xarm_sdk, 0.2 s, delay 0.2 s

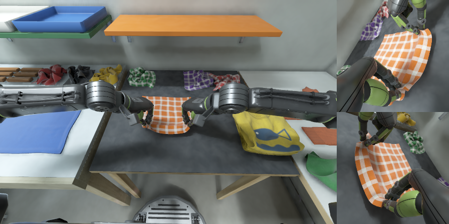R 416 -75 50, 1 1 -100, 75 66 2, 0, tips 18 38 125, 23 52 126, 8 49 126, -10 43 56, -22 42 51. L 416 96 50, 1 0 -100, -75 67 -1, 0, tips 15 -36 126, 24 -50 125, 7 -50 127, -10 -43 56, -22 -42 51. Base. Camera 100 2 469, 66 1 -75, 2 -100 0
right.set_servo_cartesian([416.0, -74.9, 49.7, 179.0, -0.2, 131.4])
right.set_gripper_position(0)
right.move_thumb(18.4, 38.4, 125.2)
right.move_index(23.4, 52.5, 126.1)
right.move_middle(7.9, 48.8, 126.0)
right.move_ring(-9.7, 43.2, 55.7)
right.move_little(-21.8, 41.7, 51.1)
left.set_servo_cartesian([415.8, 96.1, 49.6, -179.5, 0.2, -131.7])
left.set_gripper_position(0)
left.move_thumb(15.0, -35.5, 125.6)
left.move_index(23.6, -49.6, 125.2)
left.move_middle(7.1, -49.9, 126.8)
left.move_ring(-10.5, -42.9, 56.0)
left.move_little(-21.9, -41.8, 51.0)
base.move(0.0, 0.0, 0.0)

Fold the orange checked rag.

right.set_servo_cartesian([407.5, -73.0, 96.1, 179.0, -0.2, 131.4])
right.move_thumb(17.4, 58.7, 117.5)
right.move_index(21.4, 43.1, 122.5)
right.move_middle(4.8, 38.9, 120.4)
right.move_ring(-9.8, 43.4, 55.6)
right.move_little(-21.3, 40.9, 51.8)
left.set_servo_cartesian([408.0, 98.2, 96.3, -179.4, 0.3, -131.7])
left.move_thumb(16.7, -57.8, 118.0)
left.move_index(21.4, -41.7, 122.1)
left.move_middle(5.4, -38.2, 120.8)
left.move_ring(-10.7, -43.2, 55.7)
left.move_little(-21.3, -41.1, 51.2)
